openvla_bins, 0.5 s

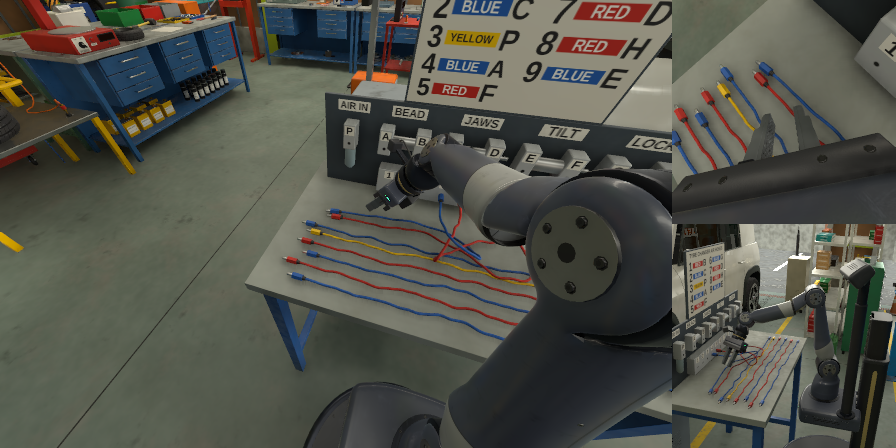R 102 -55 648, -42 28 86, 67 -54 51, 27. Base. Camera 531, 0 -69 -73

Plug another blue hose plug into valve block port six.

42 130 138 127 82 78 62 128 128 128
